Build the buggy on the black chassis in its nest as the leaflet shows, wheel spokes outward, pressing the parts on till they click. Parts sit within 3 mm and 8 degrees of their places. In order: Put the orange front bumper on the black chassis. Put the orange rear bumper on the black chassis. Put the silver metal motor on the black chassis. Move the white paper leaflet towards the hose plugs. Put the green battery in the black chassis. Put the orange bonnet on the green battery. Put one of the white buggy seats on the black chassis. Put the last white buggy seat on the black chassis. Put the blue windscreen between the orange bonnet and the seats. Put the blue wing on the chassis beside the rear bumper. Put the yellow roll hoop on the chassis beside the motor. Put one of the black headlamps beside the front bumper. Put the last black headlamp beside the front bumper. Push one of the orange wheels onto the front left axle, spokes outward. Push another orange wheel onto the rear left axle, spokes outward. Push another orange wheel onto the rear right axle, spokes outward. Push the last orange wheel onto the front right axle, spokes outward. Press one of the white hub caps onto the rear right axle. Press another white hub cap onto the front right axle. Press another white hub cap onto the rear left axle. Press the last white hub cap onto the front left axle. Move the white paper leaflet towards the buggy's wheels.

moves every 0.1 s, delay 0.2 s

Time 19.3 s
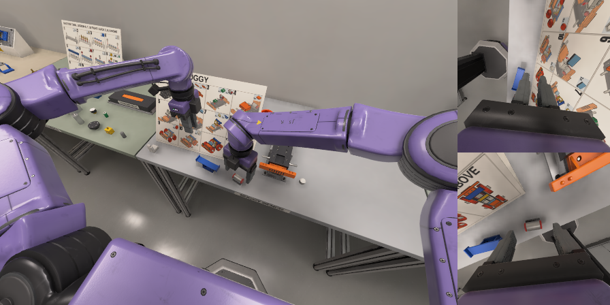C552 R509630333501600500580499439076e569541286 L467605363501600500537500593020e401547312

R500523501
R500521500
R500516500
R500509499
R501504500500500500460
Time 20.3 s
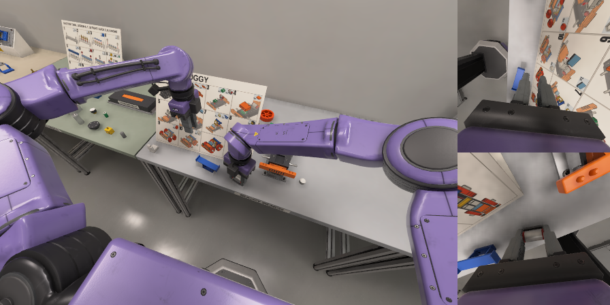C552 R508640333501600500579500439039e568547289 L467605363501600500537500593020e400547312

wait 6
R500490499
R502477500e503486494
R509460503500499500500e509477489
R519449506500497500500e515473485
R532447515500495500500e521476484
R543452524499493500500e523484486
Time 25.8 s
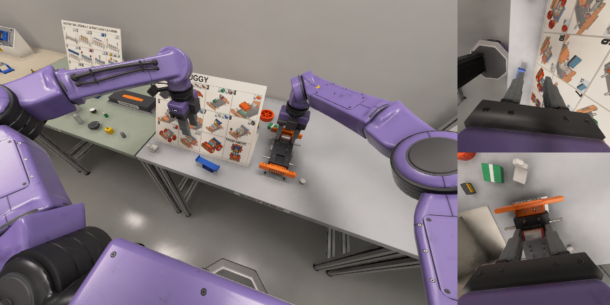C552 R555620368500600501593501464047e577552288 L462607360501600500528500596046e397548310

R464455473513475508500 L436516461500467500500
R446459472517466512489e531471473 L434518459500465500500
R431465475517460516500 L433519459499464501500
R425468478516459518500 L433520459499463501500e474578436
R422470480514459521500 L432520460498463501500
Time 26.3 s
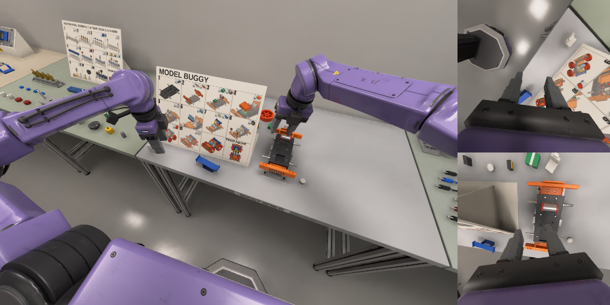C552 R538603359484597517599516503036e590538279 L437613346502600501483499599046e376569288

R422471481512459522500 L433520460498464501500
R422471481509460524500 L438517463499467502500
R423473482506461524500 L446515467499471502500
R429476485503465523500 L457512475499477502500
R439480489501470519500 L469509482498484501500e503502468
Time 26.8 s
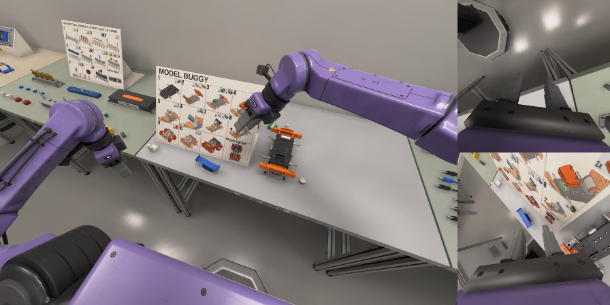C552 R504590350444582510568539562036e590546282 L410621329501600502435500576046e374595258

R453486495499478515500 L482505490498491501500e500496483
R467491499499485510500 L492502495499496501500e499494492
R482496501499492506500 L498500499e499498498
R492497500 L500499500
hold
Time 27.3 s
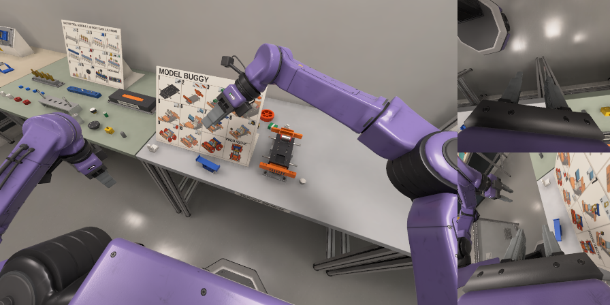C552 R483583348428569488534550580036e576554289 L401624324500600500425500566046e375595249

hold
hold
hold
R500496501e500494500 L500496500e500496500
R500488500e500487500 L500488500e500488500
R500478500e500478500 L500478500e500479501
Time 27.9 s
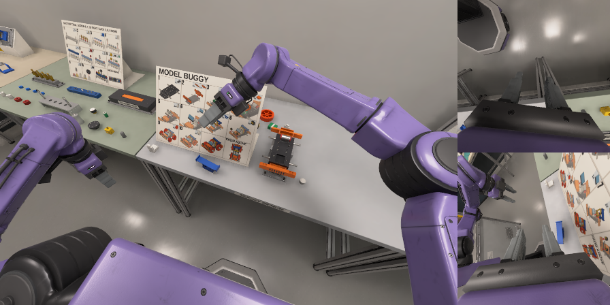C552 R483583347428568488534550580036e576554290 L401623324500600500425500566046e374595249

R500471499e500473500 L500471499e499472501
R501468500e499471499 L500467499e498469501
R500471500e499473499 L501471500e499472501
R500474500e500475500 L500474500e500474501
R500475500e501475500 L500475500e500475500
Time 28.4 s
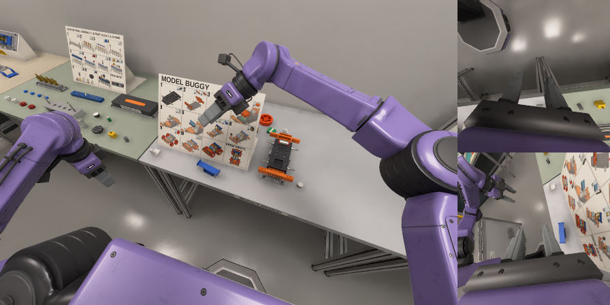C552 R483582348428568488534550580036e575552289 L401622324500600500425500566046e374593249

R501475500e501475500 L500475500e500475500
R501477500e501476500 L501477500e500477500
R500483500e501479500 L501483500e502482499
R500492500
hold
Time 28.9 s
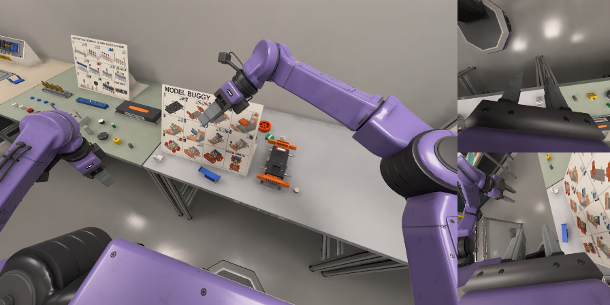C552 R483582348428568488534550580036e576552290 L401622324500600500425500566046e374594249

hold
hold
hold
hold
B506500505
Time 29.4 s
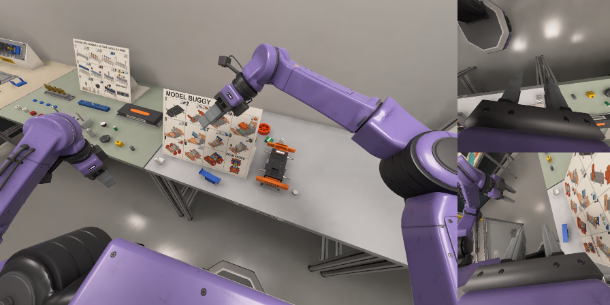C552 R483583348428568488534550580036e576554290 L401624324500600500425500566046e374596249

B520500517
B536501531
R500503506 L500502504 B548502542
B552502545
B548502540
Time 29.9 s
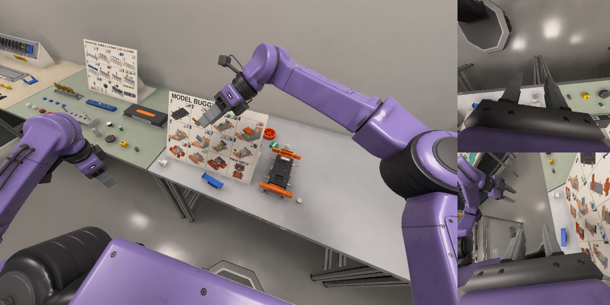C552 R483583348428568489534549580036e576554291 L401623324500600501425500566046e374596250

B536501530
B519500516
R500496493 L500497495 B512500500
B520500488
B536500480
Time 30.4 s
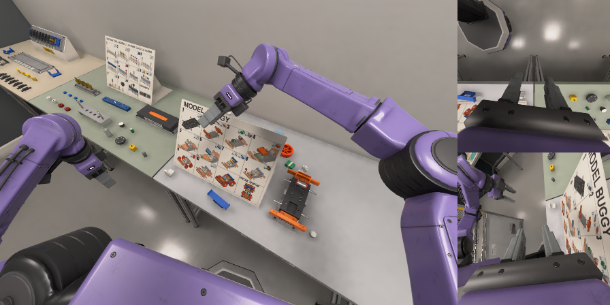C552 R483584347428568488534550580036e576554289 L401624324500600500425500566046e375596248

B549499474
R505505512 L503503510 B553499472
B548499474
B536499482
R497495490 B519500490
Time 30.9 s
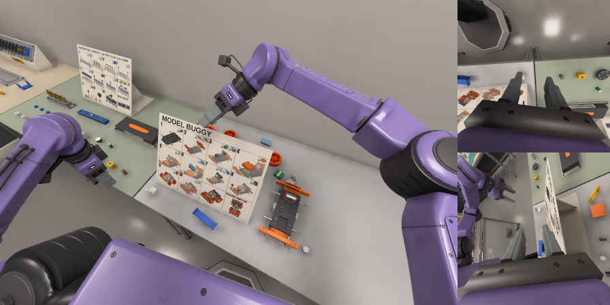C552 R483584347428568488534550579036e575554286 L401624323500600499425501566046e374595246

hold
hold
hold
hold
hold
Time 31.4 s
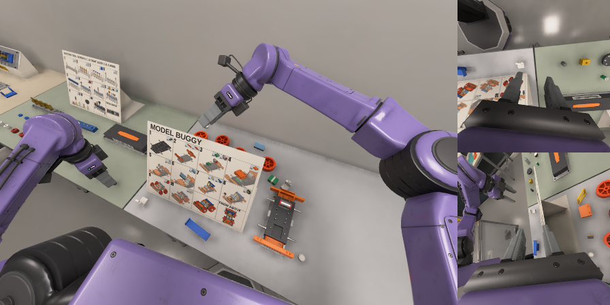C552 R483583348428569488534550580036e576554290 L401624324500600500425500566046e375596250

hold
hold
hold
hold
hold
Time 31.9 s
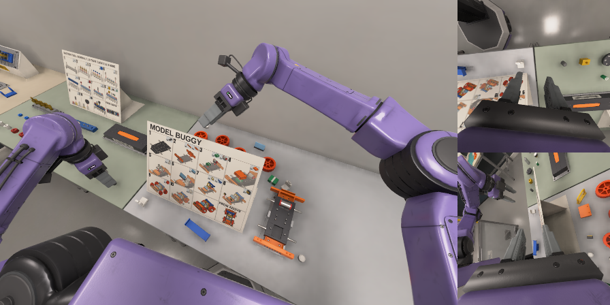C552 R483583348428568488534550580036e576554290 L401624324500600500425500566046e374595249

hold
R498509500
R495519500
R490534500
R488542499
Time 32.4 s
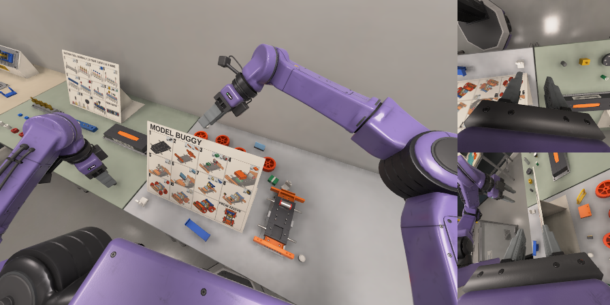C552 R482586348428568488534550580036e575555290 L401624324500600500425500566046e374595249

R485545495
R483541492
R484530491
R486520493
R492510496
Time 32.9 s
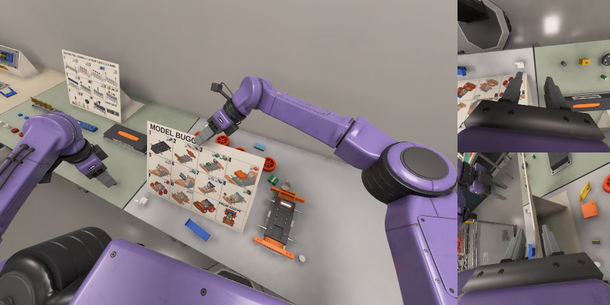C552 R475604346428568488534550580036e573564292 L401624324500600500425500566046e374595249

R497505499500501500464
hold
R501500500
hold
hold
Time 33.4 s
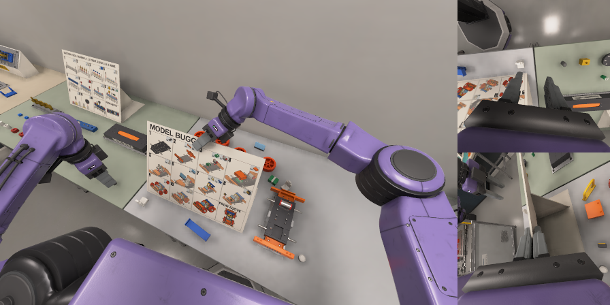C552 R474607345428568489535550579007e573566292 L401624324500600500425500566046e374595249

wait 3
R501499500
hold
hold
R500496499
R500494499
R500491499
R501491500
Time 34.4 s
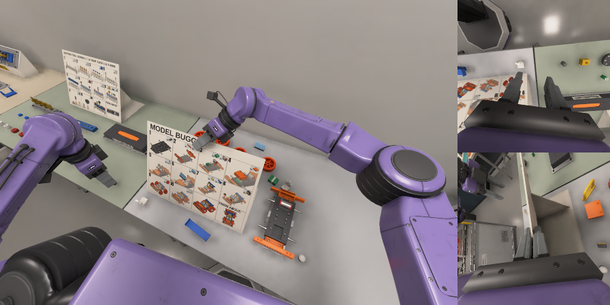C552 R474606345428569489535549580007e573565292 L401624324500600500425500566046e374595249

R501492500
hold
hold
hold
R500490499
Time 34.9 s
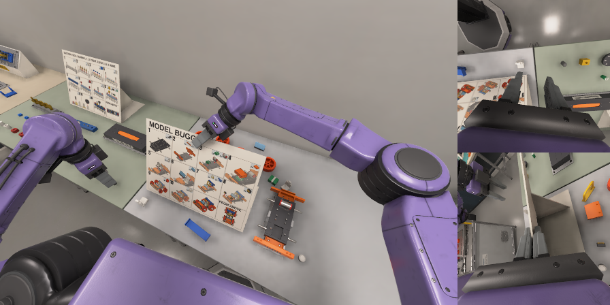C552 R474604345428569489535549580007e573564292 L401624324500600500425500566046e374595249

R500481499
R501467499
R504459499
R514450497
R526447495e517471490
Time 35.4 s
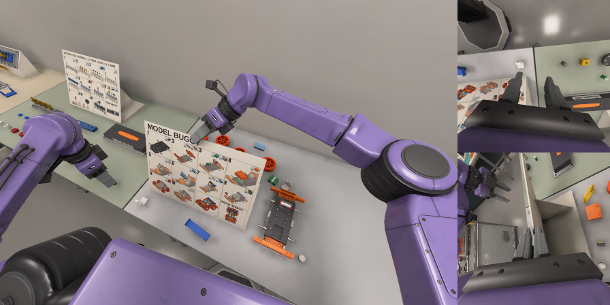C552 R474592345428568489535550579010e573559291 L401624324500600500425500566046e374595249

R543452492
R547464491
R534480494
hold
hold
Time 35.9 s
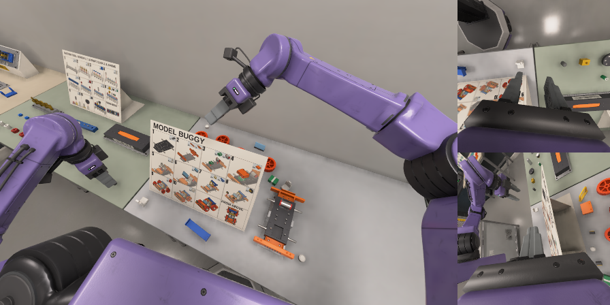C552 R489575342428568489535550580000e584550286 L401624324500600500425500566046e374596249

hold
R497507503500500500536
R496514506
R493525511
R488533514500499500500
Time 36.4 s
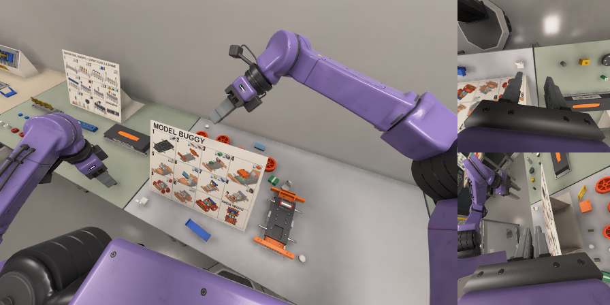C552 R489577343428568489535550580037e584551286 L401624324500600500425500566046e375596249

R485540515
R484543514
R485544510
R486543504501500500500
R484538498
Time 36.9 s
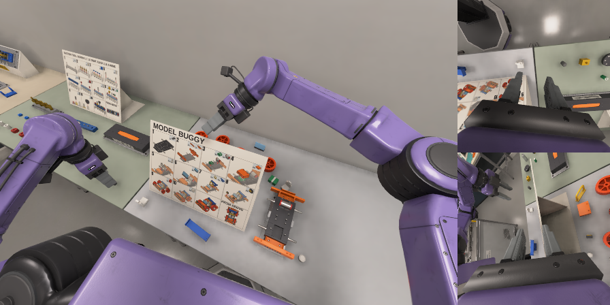C552 R482596349428568488534550580036e576560291 L401624324500600500425500566046e375596249

R482532494
R483523493
R488516495
R494508498
R498504499500500500464
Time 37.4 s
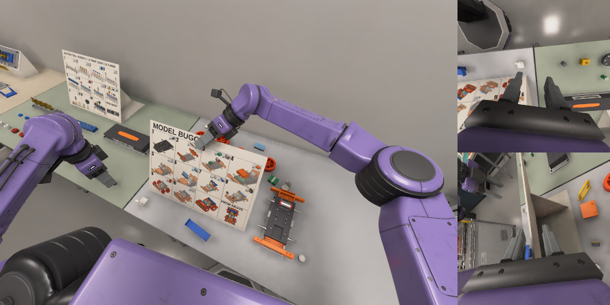C552 R476608347428568488534549580036e573567292 L401624324500600500425500566046e375596249

hold
hold
R500500500
hold
hold
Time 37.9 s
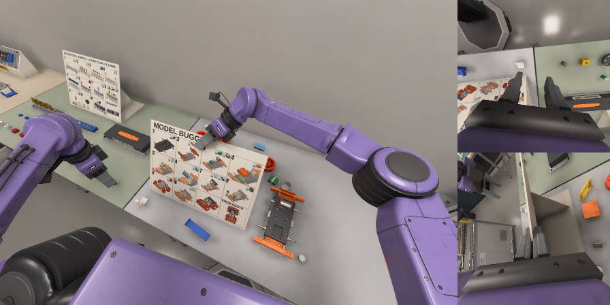C552 R475609347428568488534550580007e572567292 L401624324500600500425500566046e374596249

R500496500
R500491500
R500483500
R500477499
R500469499
R500465499
R501462500
